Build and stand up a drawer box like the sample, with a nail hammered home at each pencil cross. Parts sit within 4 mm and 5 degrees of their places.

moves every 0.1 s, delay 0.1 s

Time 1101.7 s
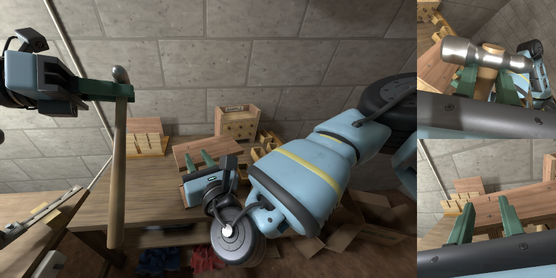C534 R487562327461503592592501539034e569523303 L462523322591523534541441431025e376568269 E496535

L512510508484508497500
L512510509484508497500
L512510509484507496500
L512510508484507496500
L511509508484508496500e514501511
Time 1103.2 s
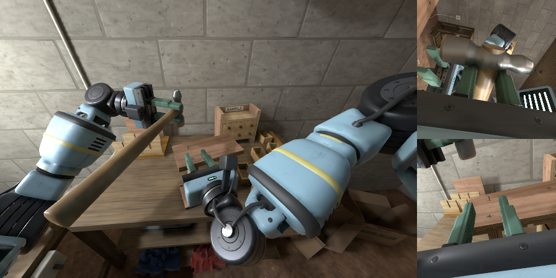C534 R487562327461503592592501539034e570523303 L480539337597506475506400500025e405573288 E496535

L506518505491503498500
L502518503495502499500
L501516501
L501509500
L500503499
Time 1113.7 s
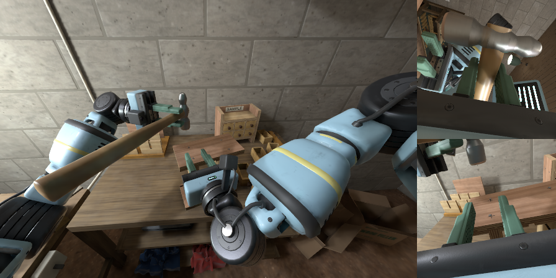C534 R486562327461503592592501539034e569523304 L480540333595500470503400508024e403580285 E496535

L498515503499500500500e498506497
L499415500e500454521
L502455497e499475511
L502569499e499534483
L498574503
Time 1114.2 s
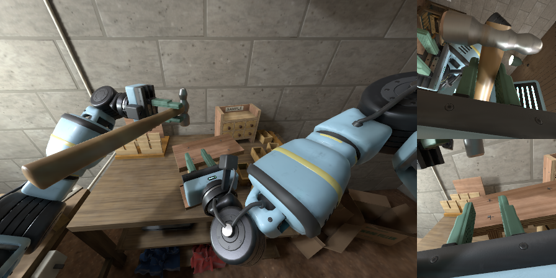C534 R486562327461503592592501539034e569523304 L480545333595502470505400507024e402582284 E496534

L497466501
L501417498e500456520
L503497496e498497500
L501589501e499544479
L498536503e500520491
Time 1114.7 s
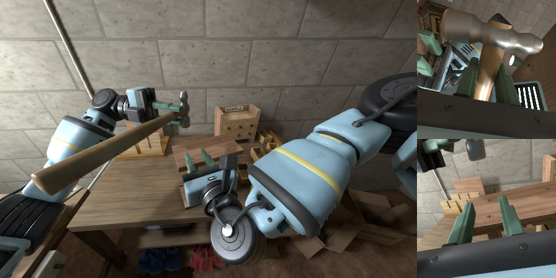C534 R486562327461503592592501539034e569523304 L480551333595502470504400508024e402585282 E496534

L498420500e501460519
L502445497e499470513
L503556498e499527486
L499578502
L497474502
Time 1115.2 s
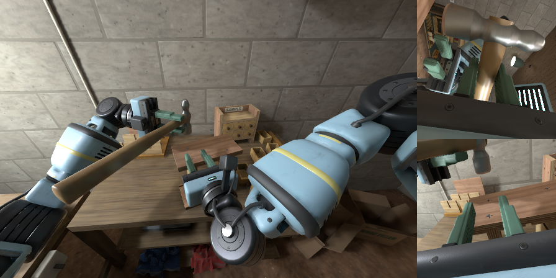C534 R486562327461503592592501539034e569523304 L480558333596500470503400509024e403586282 E496534

L500419499e500456520
L502494496e497495501
L501588500e498543479
L498535503e500519492
L499421500e502460519
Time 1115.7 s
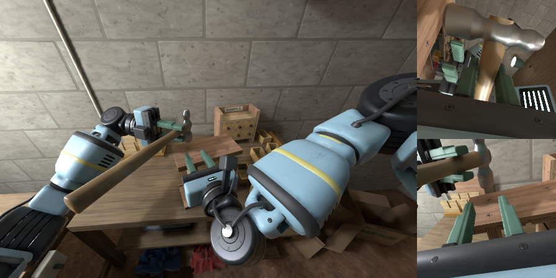C534 R487562327461503592592501539034e570523303 L480559332595499470501400508026e403585282 E496534

L502445498e500471513
L502555498e499527486
L499587502
L497509501
L501463499
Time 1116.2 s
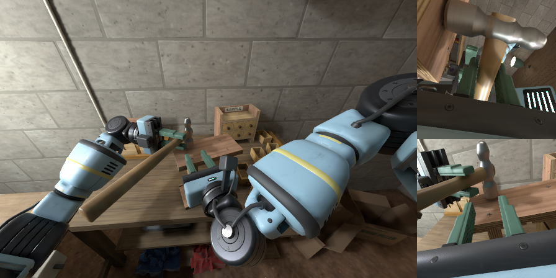C534 R487562327461503592592501539034e570523303 L480559332595499470501400508025e404585282 E496535

L502469498
hold
hold
L499499500
L501493500
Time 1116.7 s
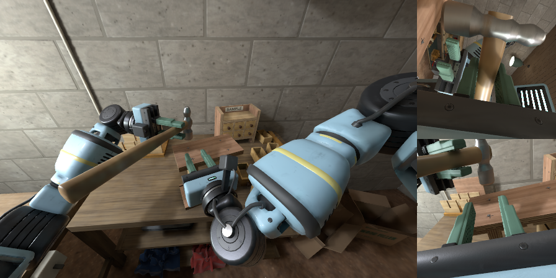C534 R487562327461503592592501539034e570523303 L480549332595500470503400509023e403581283 E496535

L501483499e498489504
L499476499503499500500
L496474499507496502500
L494478499511493503500
L492485498514492503500
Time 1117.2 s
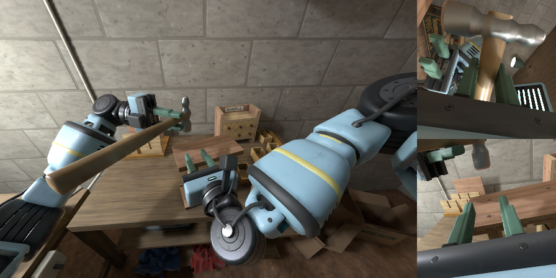C534 R487562327461503592592501539034e569523303 L479540332597504474505400502023e400575285 E496535

L491491498515491503500
L491493498515491504500
L491493499515491504500e482493492
L490492499515491504500
L490492499515491504500
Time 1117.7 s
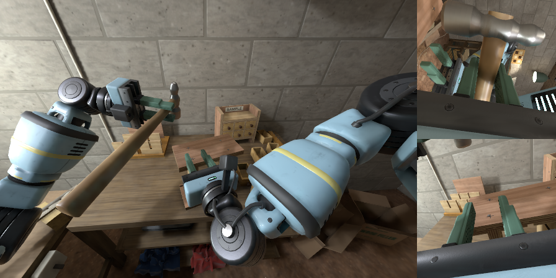C534 R487562327461503592592501539034e569523303 L474535332598517494515404476023e391572281 E496535

L491492499515491504500
L491492499515492504500
L490492499515492504500
L490492499515491504500
L490492498515491504500
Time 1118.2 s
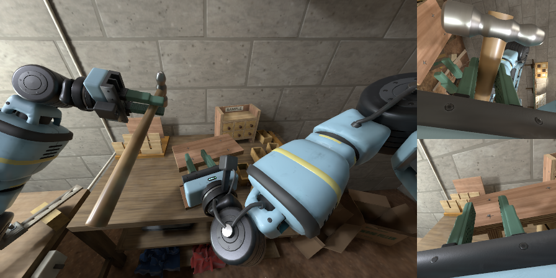C534 R487562327461503592592501539034e569523303 L469531332596523515528416454023e384570276 E496535

L490491499515491504500
L490491499515491504500e485494489
L490491499515491504500
L490490499515491504500
L490490499515491504500
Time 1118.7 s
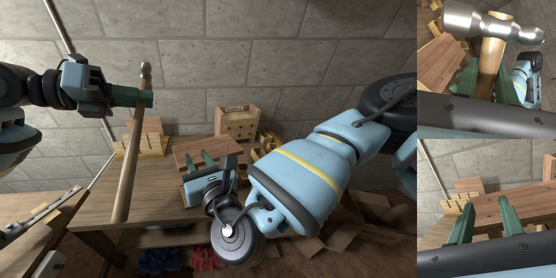C534 R487562327461503592592501539034e569523303 L463527331589523538544434439023e377568270 E496535

L490491498515491505500
L489490498515491504500
L489489499516491504500
L489490499515491504500
L490490498515492504500
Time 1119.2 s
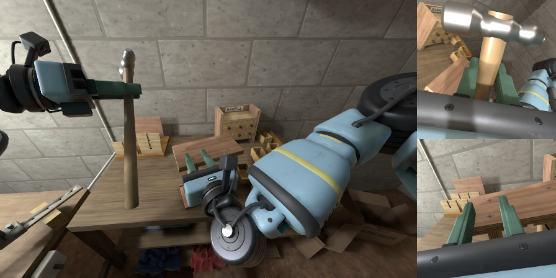C534 R487562327461503592592501539034e570523303 L458522331579516559559458432023e371567264 E496535

L490490498515491504500
L489490498515491504500
L489489498515491504500
L490489498515491504500
L490490498514492504500
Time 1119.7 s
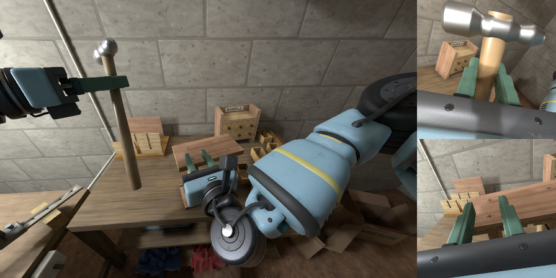C534 R487562327461503592592501539034e570523303 L452516330567503574573482434023e367567259 E496535

L491491498512493504500
L493493498510494503500
L495494498508495502500
L496495499505497501500
L498497499502499501500
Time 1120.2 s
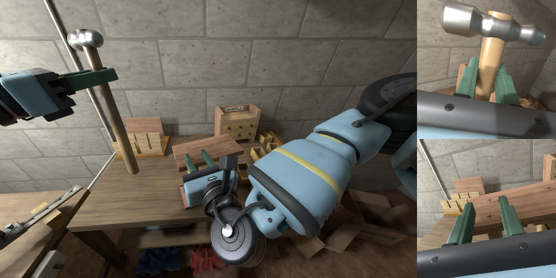C534 R487562327461503592592501539034e569523303 L448512329558492581581499441023e366569256 E496535

L500499500
hold
hold
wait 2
L499500500
hold
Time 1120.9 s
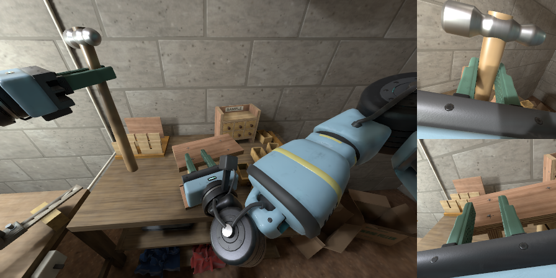C534 R487562327461503592592501539034e569523303 L448512329558492581581500441023e366569256 E496535

hold
hold
L501499500500500500510
L501499500500500500505
hold
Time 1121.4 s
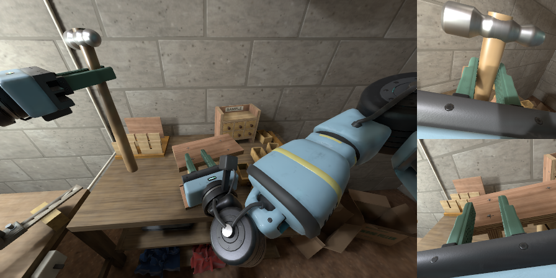C534 R487562327461503592592501539034e569523303 L448513329558493581581499441030e366569256 E496535

hold
hold
hold
L500500499499500501500
L500501499495500504500
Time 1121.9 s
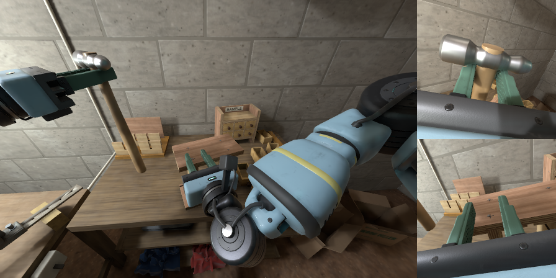C534 R487562327461503592592501539034e569523303 L447513329558493581581500442028e366568256 E496535

L500501500494500505500
hold
L500500500499500501500
hold
hold
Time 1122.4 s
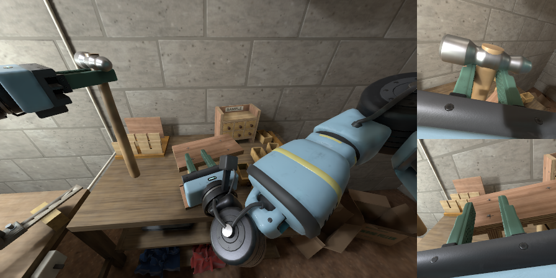C534 R487562327461503592592501539034e569523303 L447513329559500581581500441028e365565257 E496535

L500499499500500500472
hold
hold
hold
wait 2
L503501501497502499500
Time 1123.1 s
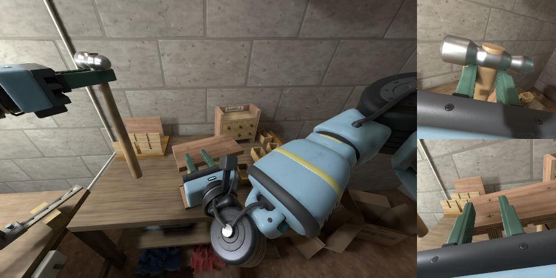C534 R487562327461503592592501539034e569523303 L447513329559501581581500442025e365564257 E496535

L506504502494504498500
L509507503490506496500
L511509503488507495500
L512510504486508495500
L512511504485509495500
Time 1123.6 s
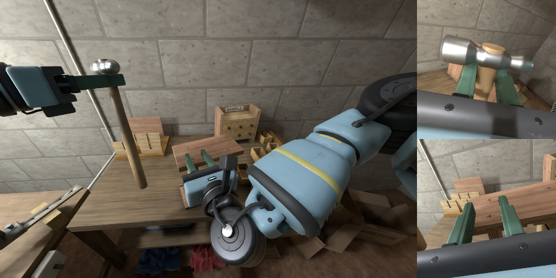C534 R487562327461503592592501539034e569523303 L453518331569513571572479434025e368564261 E496535

L512510503485510495500
L512510503485510495500
L512510503485509495500
L512510503485509495500
L512509503485509495500
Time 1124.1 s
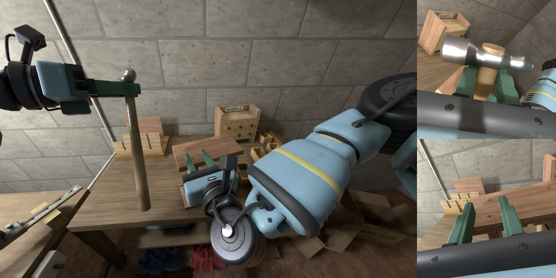C534 R487562327461503592592501539034e569523303 L459524332581523555558455432025e373565267 E496535

L512509503485509495500
L512509502485509495500
L512510502485509495500
L512510503485509494500
L512509503485509494500
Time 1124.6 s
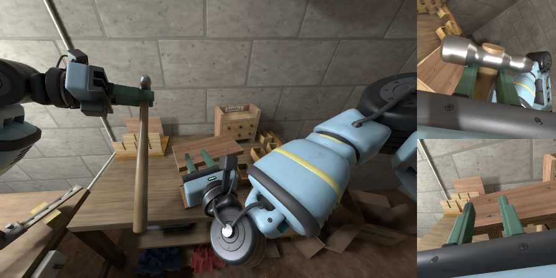C534 R487562327461503592592501539034e569523303 L465530334591526532541432440025e380568273 E496535

L511508502485509495500
L511508502485509495500
L511508503485509495500
L511508503485510495500
L511507502485509495500
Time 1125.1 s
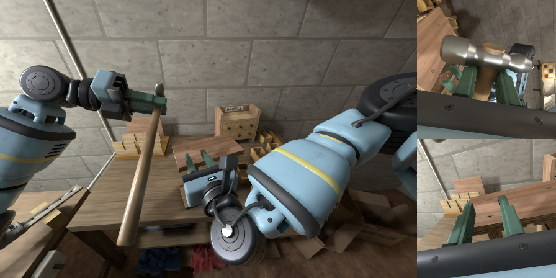C534 R487562327461503592592501539034e569523303 L471535335597523508524413457025e389571280 E496535

L511507502484509495500
L511508503484509495500e516503509
L511508503485509494500e516503508
L510507503485509494500
L510506503485509495500
